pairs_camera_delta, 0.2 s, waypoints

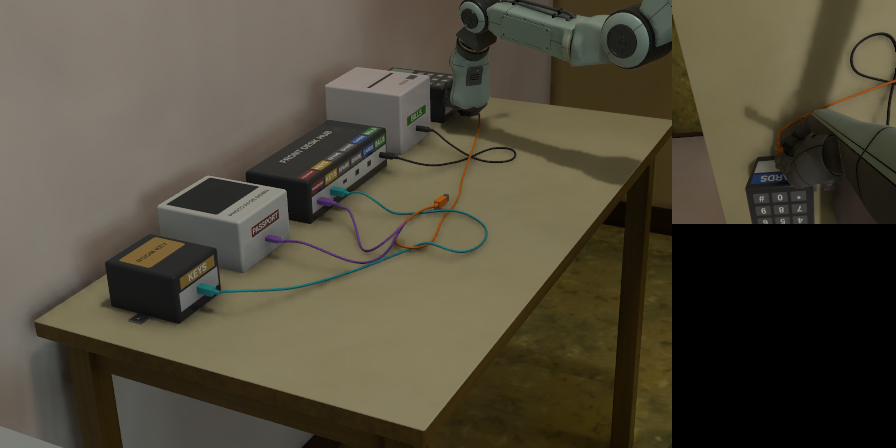R 253 -274 2347, -27 4 96, 15 99 0, 0, tips 30 67 141, 28 89 152, 7 49 77, -13 45 71. Base. Camera 805, -5 -91 -42

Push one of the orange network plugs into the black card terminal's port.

position x=+2 y=+0 z=+1 rotation rx=-0.9 ry=-0.2 rz=+0.5 thumb thumb_x=-1 thumb_y=+8 thumb_z=-5 index index_x=+0 index_y=-14 index_z=-2 middle middle_x=+0 middle_y=+0 middle_z=+0 ring ring_x=+0 ring_y=+0 ring_z=+0 | base forward=+0 left=+0 turn_left=+0.0
